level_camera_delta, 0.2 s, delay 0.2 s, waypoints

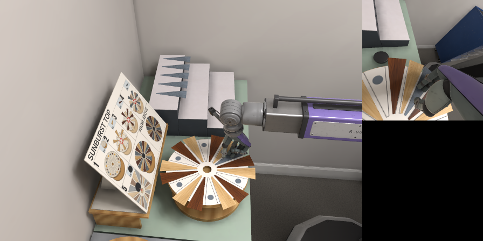R 132 958 808, -35 91 -23, 76 42 49, 21, tips 16 29 122, 23 64 123, 6 65 123, -8 32 78, -18 32 70. Base. Camera 1109, -3 69 72, 100 4 0

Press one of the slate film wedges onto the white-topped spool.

R515502510500500500502t500501500i501502500m500501500r500500499l501500500 B500500500
